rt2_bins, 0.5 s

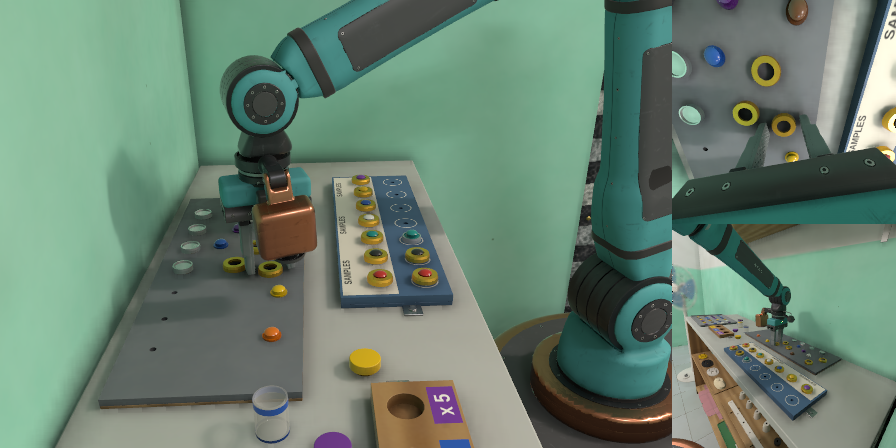R 604 249 29, 0 -1 -100, -90 -43 0, 43. Camera 401 948 414, 14 -90 -42, -99 -15 -2

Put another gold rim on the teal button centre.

0 128 128 128 129 129 128 247
